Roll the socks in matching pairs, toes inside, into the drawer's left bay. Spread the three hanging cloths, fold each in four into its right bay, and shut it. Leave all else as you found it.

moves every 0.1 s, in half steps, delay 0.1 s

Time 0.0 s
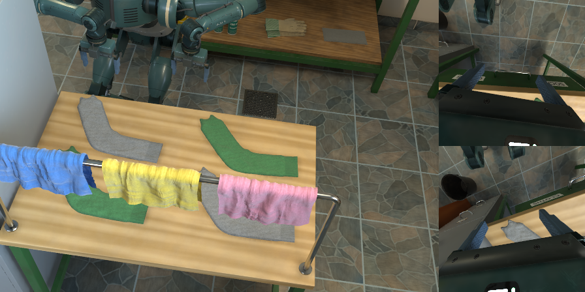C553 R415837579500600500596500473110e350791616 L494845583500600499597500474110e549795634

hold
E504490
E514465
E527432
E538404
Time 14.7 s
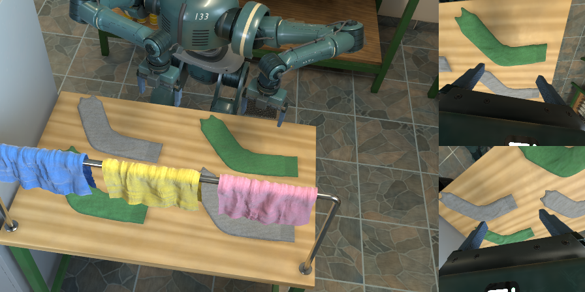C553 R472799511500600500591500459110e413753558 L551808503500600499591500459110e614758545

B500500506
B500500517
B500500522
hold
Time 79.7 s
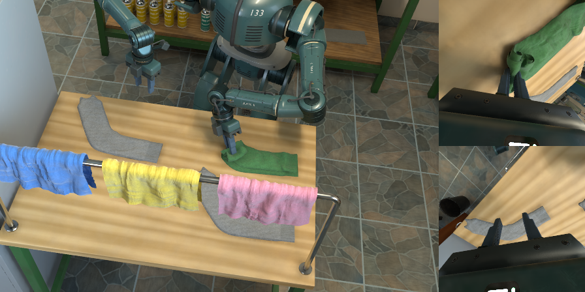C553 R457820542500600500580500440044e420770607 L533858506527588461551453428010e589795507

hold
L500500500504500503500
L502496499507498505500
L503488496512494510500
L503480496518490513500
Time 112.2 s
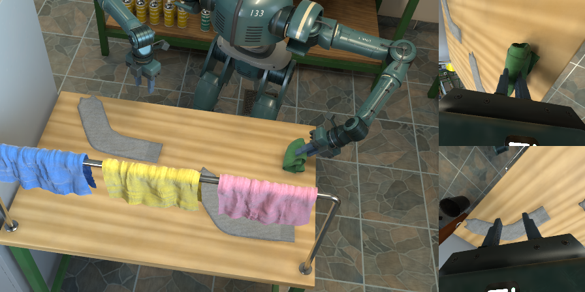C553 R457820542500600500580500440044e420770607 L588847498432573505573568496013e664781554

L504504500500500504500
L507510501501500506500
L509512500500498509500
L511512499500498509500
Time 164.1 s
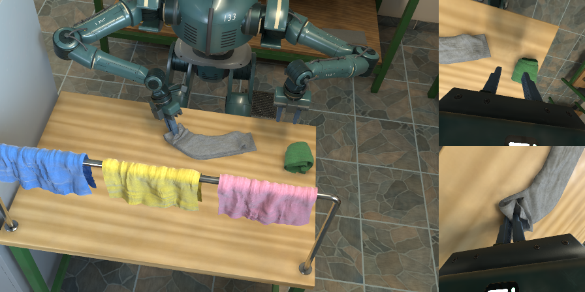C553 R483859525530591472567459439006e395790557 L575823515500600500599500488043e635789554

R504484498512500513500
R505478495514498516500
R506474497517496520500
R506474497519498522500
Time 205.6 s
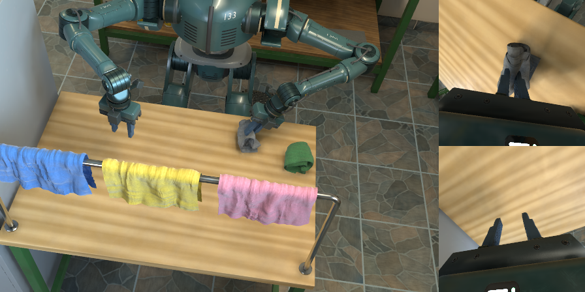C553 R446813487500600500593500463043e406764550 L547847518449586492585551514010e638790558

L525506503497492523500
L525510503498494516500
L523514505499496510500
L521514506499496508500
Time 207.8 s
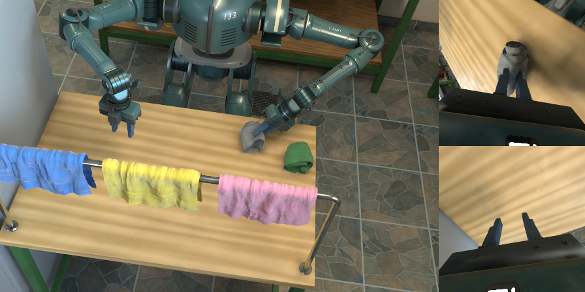C553 R446813487500600500593500463043e406764550 L554850519439578486576563518015e643787573

L500496500501500494500
L502498502501500494504
L508498501501500492500
L515498504501500490500
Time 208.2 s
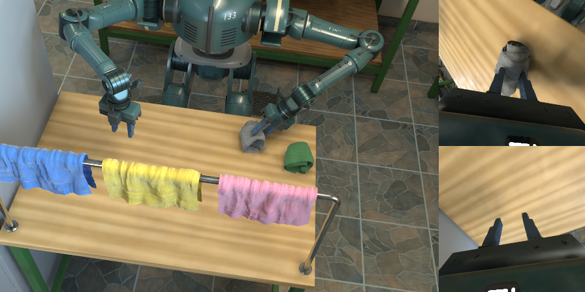C553 R446813487500600500593500463043e406764550 L554849519442580487578559519030e643787572

L521496506503500490500
L525496505503500490504
L523494503503500490500
L519492504503500488503
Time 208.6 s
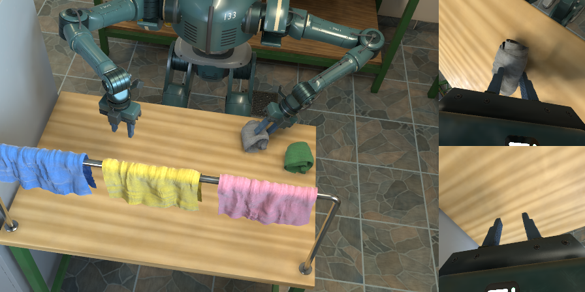C553 R446813487500600500593500463043e406764550 L558849520448585488582553520034e644787573

L510488503502500486500
L502482502504500481503
L496472500506500479500
L494466499505500477504
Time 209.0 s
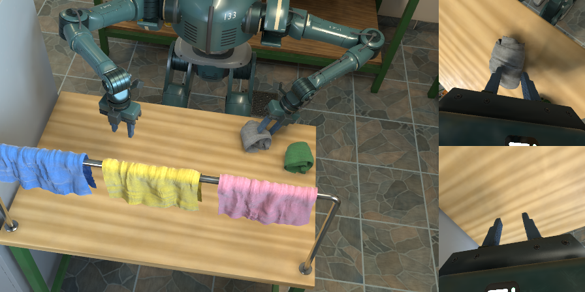C553 R446813487500600500593500463043e406764550 L561846521457590490587544521040e643786572

L496462498503500477500
L498464496504502479509
L501466494502504480500
L503470488496506480511
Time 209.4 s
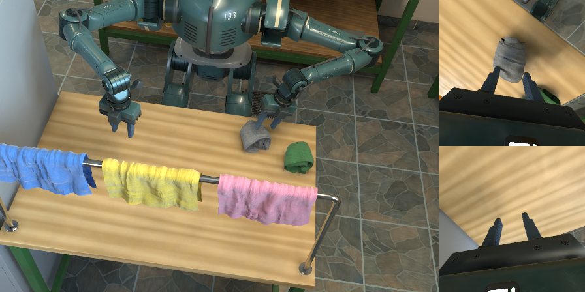C553 R446813487500600500593500463043e406764550 L560838521472596493593529522053e640787563

L506472481492508481500e484486466
L507472477492510481513
L509472471492512481500
L510474467492510481512
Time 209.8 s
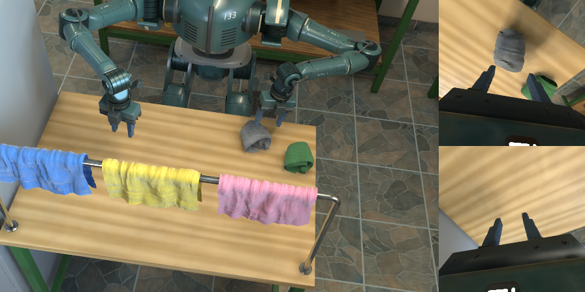C553 R446813487500600500593500463043e406764550 L561832517485598490597516516072e636784555

L512476462492510483500
L514478462492510485504
L511484471492506487500
L508490481495504491500
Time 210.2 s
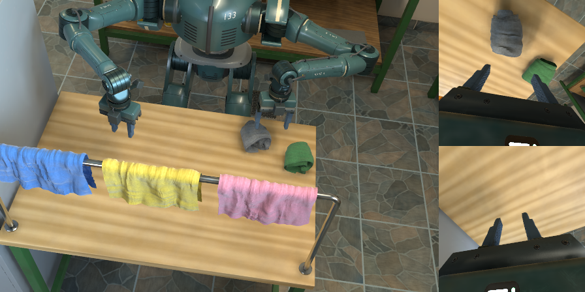C553 R446813487500600500593500463043e406764550 L563827510497599485600504507087e633783549

L503494490
L502498496
hold
hold
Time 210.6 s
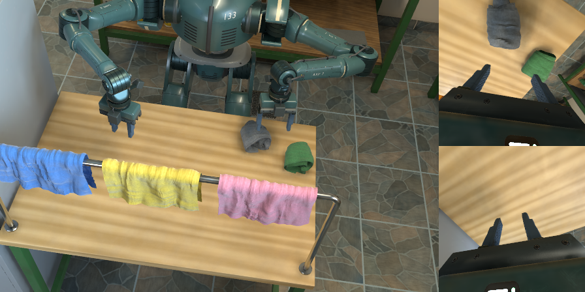C553 R446813487500600500593500463043e406764550 L564825507501598483600500506087e631782547

B497500500
B489502500
B477504500
B464507501
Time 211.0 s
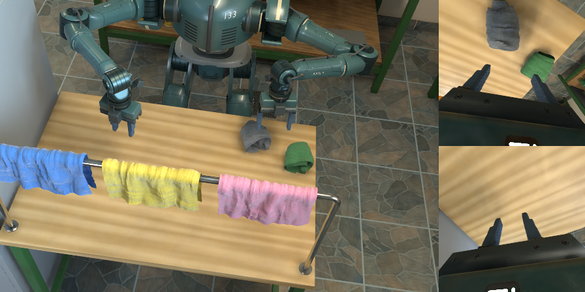C553 R447813489500600500593500463043e406764551 L565825509501599483600500506087e632782549

B454508501
B445510501
B439511501
B435511501
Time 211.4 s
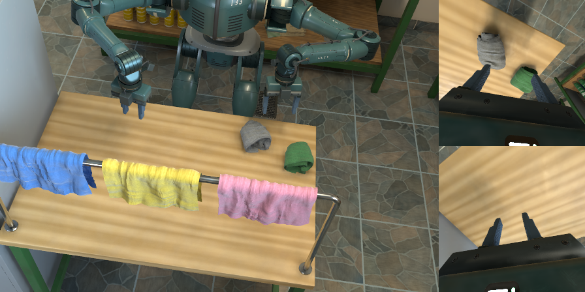C553 R453813509500600500593500463043e412764569 L571825529501599483600500506087e637782567

B435511501
B436511501
B440511501
B447510500
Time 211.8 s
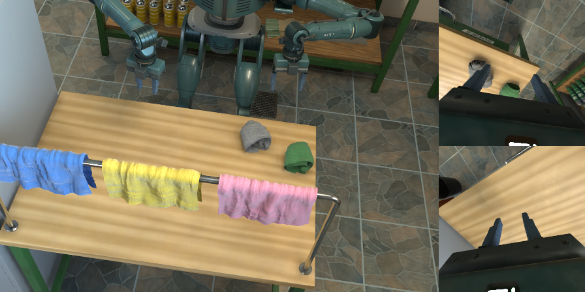C553 R462813535500600500593500464043e420764595 L580825556501598483600501506087e646782594

B455508500
B465506500
B477504501
B489502500
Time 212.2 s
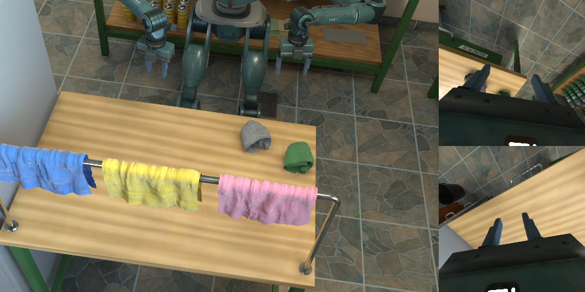C553 R467812553500600500593500464043e426764614 L585825574501598482600501506087e651782613

hold
hold
hold
hold
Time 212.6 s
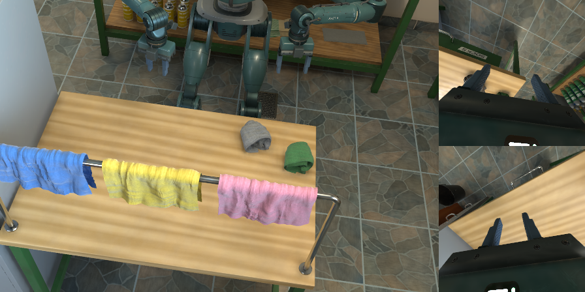C553 R467813554500600500593500464043e426764617 L585825575501598483600500506087e652782616

hold
hold
R501502510500504496500
R505506522499508492500
R506514536497512488500
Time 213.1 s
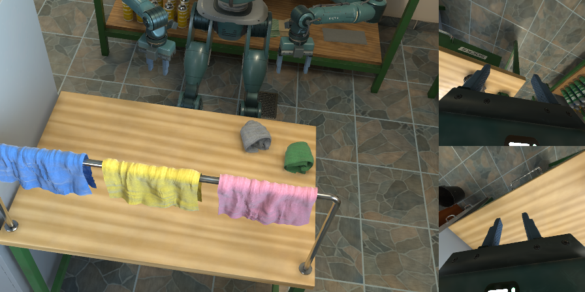C553 R468813555502600500593498462043e426765617 L585825575501598483600501506087e652782616

R510520549496516482500
R512526555495520478500
R512530555495522476500
R514534551495524476500
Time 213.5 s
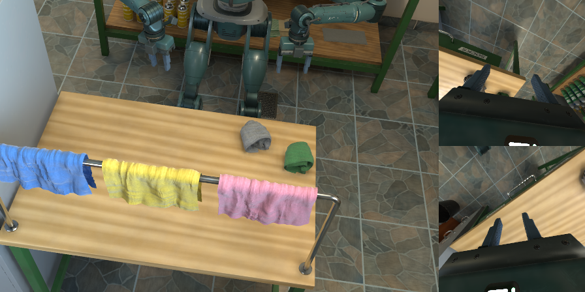C553 R470818565514599496586485451043e417768625 L585825575501598483600501506087e652782616

R513536545497522476500
R511538541495522476500
R510542537495522476497
R510542533495522476500
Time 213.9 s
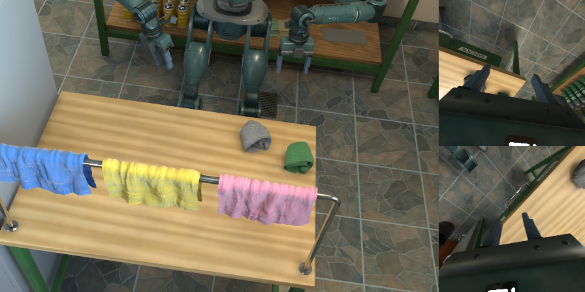C553 R472825575530595488573470439043e408775637 L585825575501598483600501506087e652782616

R509544527495522476500
R509546523495522476500
R508548519495522478500
R510550513495522478500
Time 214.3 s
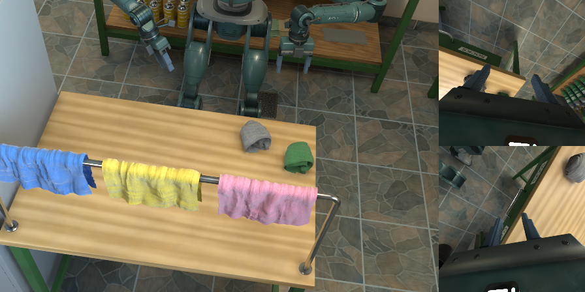C553 R474835580543588479556456429040e402781648 L585825575501598483600501506087e652782616

R509552509495522476500
R506550503493522477500e493512527
R506552497490522479500e497516523
R507554491484522484500e498518514
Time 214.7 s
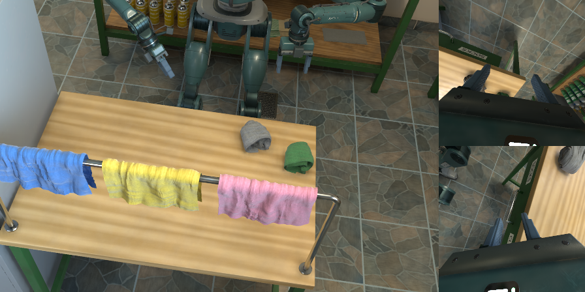C553 R476846582552579468535446424040e400785655 L585825575501598483600500506087e652782616

R507560489482522486500
R508562485480520486500
R512564483480518486500
R514562482481516488500e510564499
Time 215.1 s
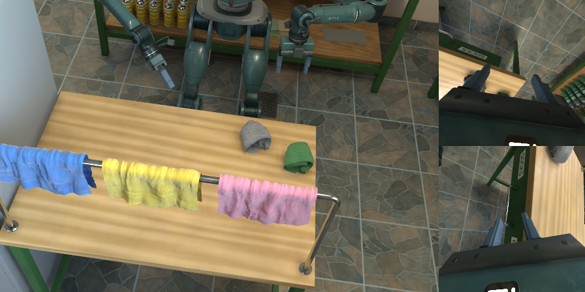C553 R478858579554568450518433428040e400790657 L585825575501598483600500506087e652782616

R512558483483516490500e513580511
R508554481485516492500
R508550479485514492500
R510548479487512491500
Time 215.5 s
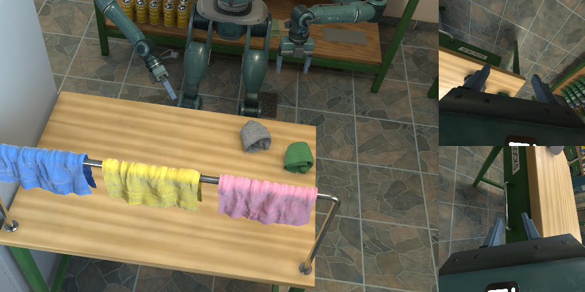C553 R481870575553557437505424435040e403805658 L585825575501598483600500506087e652782616

R508548481487512491500
R504542483489512493500
R501536488492510497500
R501520492496506498500
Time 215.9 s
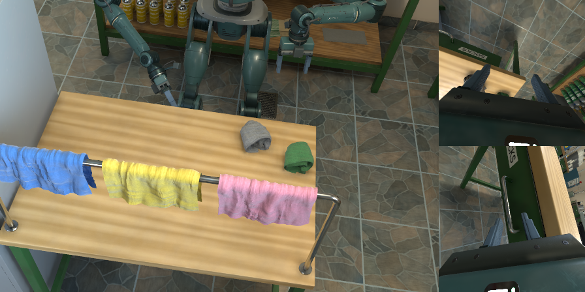C553 R482879572550548428495419442040e410824665 L585825575501598483600500506087e652782616

hold
hold
hold
R504502498
R505506493
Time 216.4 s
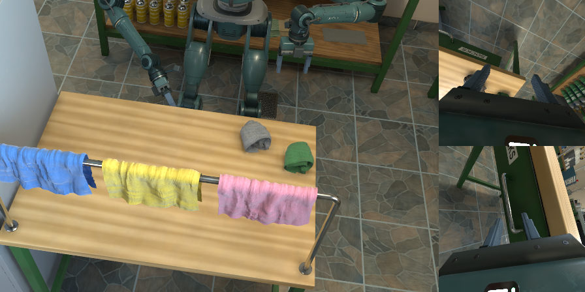C553 R483881571549547427493418443040e413828667 L585825575501598483600500506087e652782616

R505506491e510512499
R505506491
R507506493
R505506491
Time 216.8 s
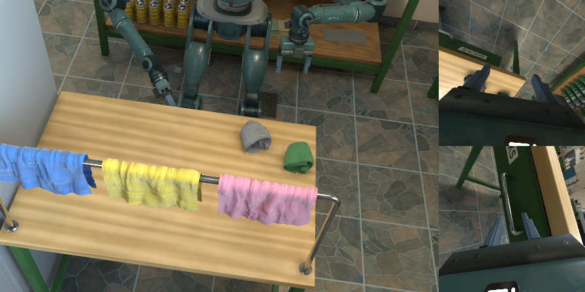C553 R484882569549547427493418443040e414830666 L585825575501598483600500506087e652782616

R505508493
R505508493
R507506493e510512497
R507506491e510512497
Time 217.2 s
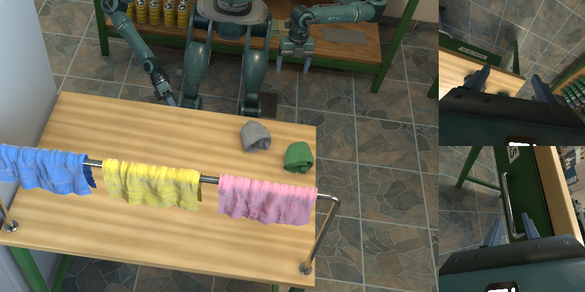C553 R485884568549547427493418443040e416832665 L585825575501598483600500506087e652782616

R505506491e510510497
R505506491e507508495
R505506491e507508495
R505506491e507508495
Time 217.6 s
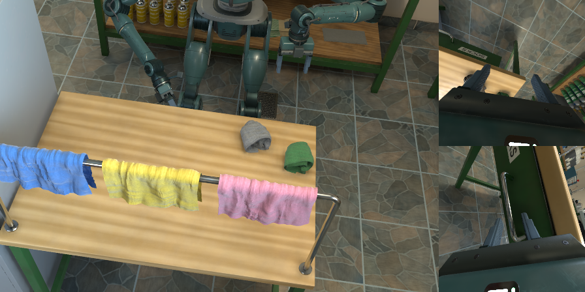C553 R486885566549547427493418443040e418834664 L585825575501598483600500506087e652782616

R505506491e507508495
R507506493e507508495
R507506493e509508495
R505506491e509508495
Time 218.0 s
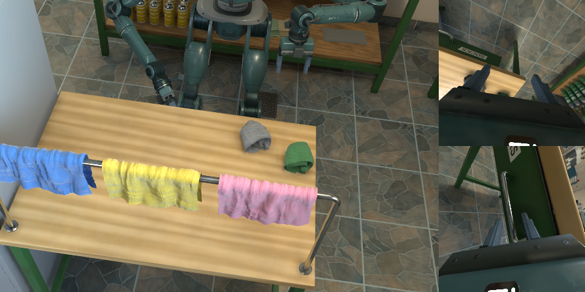C553 R487886564549547427494418443040e419836663 L585825575501598483600500506087e652782616

R505506491e509508495
R505506491e509508495
R505506493498498500500e508508497
Re504504500
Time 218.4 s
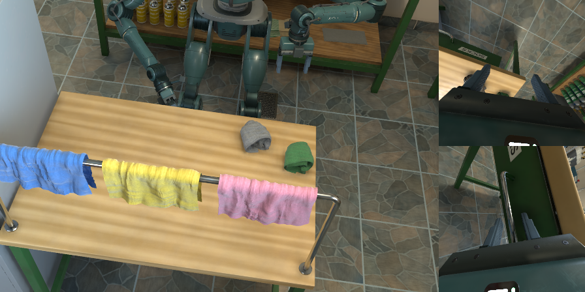C553 R489888563549547427494418443040e421837662 L585825575501598483600500506087e652782616

R500500500500500500500
hold
hold
R500500500500500500460
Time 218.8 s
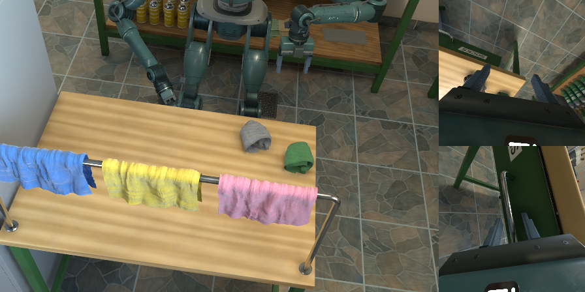C553 R489888562550547427494418443040e422838662 L585825575501598483600500506087e652782616

hold
hold
hold
hold
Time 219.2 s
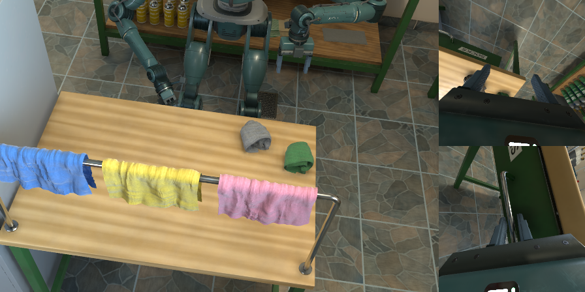C553 R489888562550547427494418443019e422838662 L585825575501598483600500506087e652782616

R500500500
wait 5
R500500502
R501500506
R501500512
R502500516e504508520
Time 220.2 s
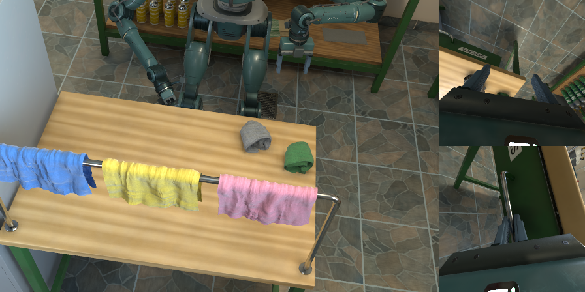C553 R489888562550547427493418443011e422838662 L585825575501598483600500506087e652782616

R502500520
R503500522
R503500524
R503500524
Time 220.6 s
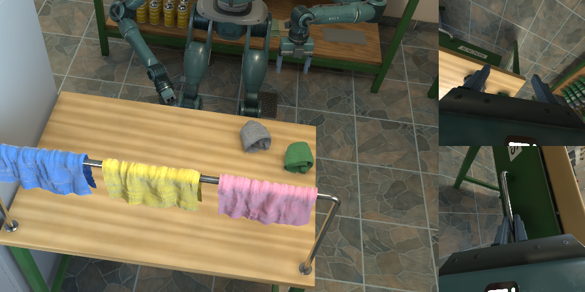C553 R489888564549547426493418443011e423839664 L585825575501599483600500506087e652782616

R503500524e503506522
R503500522e505506524
R503500522e503504522
R503502522e500502520
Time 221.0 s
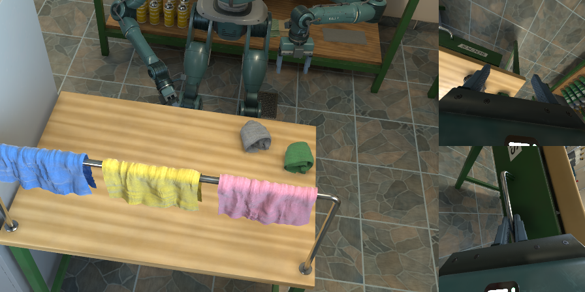C553 R489888566549547426493418444011e424841668 L585825575501599483600500506087e652782616

R502502520e500504518
R502502518e500502516
hold
hold
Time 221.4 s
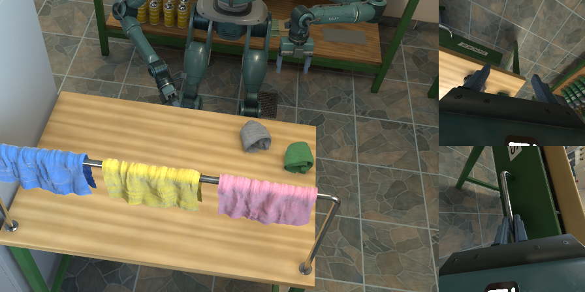C553 R490888568549546426493418444011e425842670 L585825575501599483600500506087e652782616

hold
R502502514
R502502518
R503502522
R503502524
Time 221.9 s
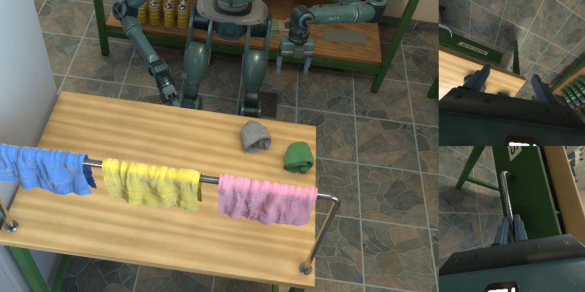C553 R490888569549546426493418444011e425842671 L585825575501599483600500506087e652782616

R503502524
R503502524e500500520
R503502524e502502520
R503502522e502502520
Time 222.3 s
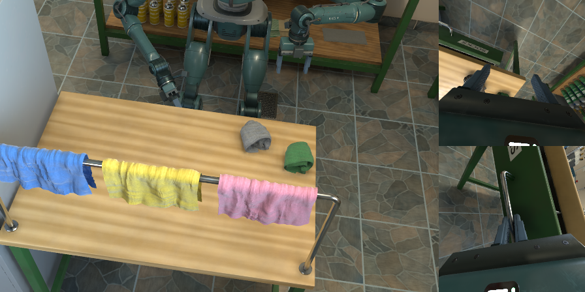C553 R490888571549546426493418444011e425842674 L585825575501599483600500506087e652782616

R503502524
R503502524
R503502524
R503502522
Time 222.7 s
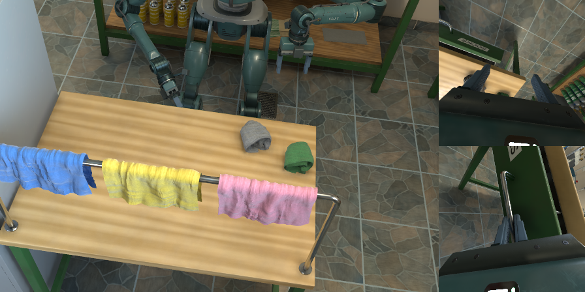C553 R490888574549546426493418444011e426843677 L585825575501599483600500506087e652782616

R503502524
R503502524
R503502524e502498520
R503502524e503500522
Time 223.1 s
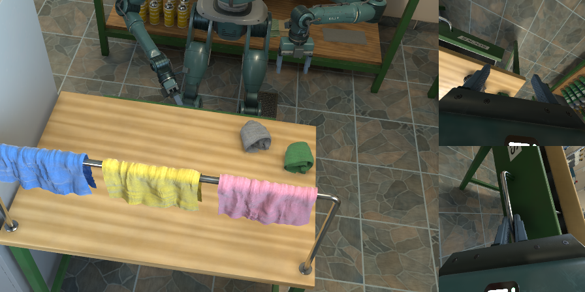C553 R491888576549546426493417444011e427843679 L585825575501599483600500506087e652782616

R503502524e502500520
R503502524e500498518
R503502524
R503502524
